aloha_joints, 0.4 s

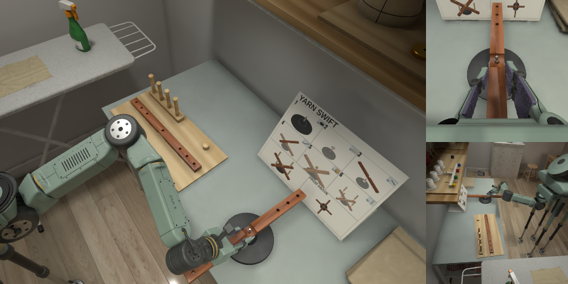R joints 10 105 101 109 126 88 -109, 623 -470 78, 73 -19 -66, -24 -97 1, 33. Torso joints 570. Base. Camera 322 -614 983, 46 39 -80, 65 -76 0
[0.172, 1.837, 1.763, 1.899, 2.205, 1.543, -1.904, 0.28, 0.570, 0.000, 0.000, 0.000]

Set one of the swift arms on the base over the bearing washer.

[0.170, 1.836, 1.762, 1.900, 2.205, 1.541, -1.902, 0.42, 0.570, 0.000, 0.000, 0.000]
